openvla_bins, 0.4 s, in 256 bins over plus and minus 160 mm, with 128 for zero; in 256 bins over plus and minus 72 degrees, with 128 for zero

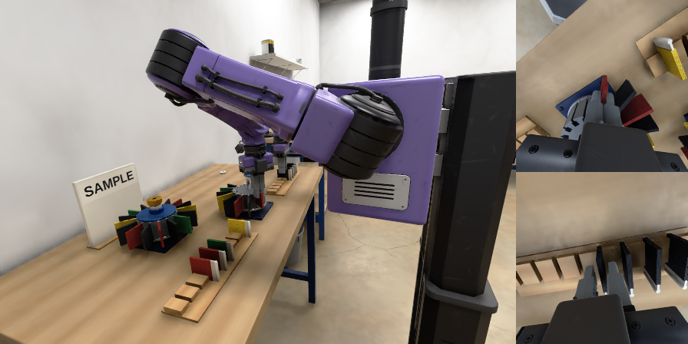R 112 -10 1142, 7 95 29, 35 -30 89, 19. L 2 65 786, 8 96 28, -91 18 -37, 5. Base. Camera 1231, -7 -95 -29

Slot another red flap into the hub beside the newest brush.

128 131 129 128 128 128 51 129 139 131 129 128 129 0 128 128 128
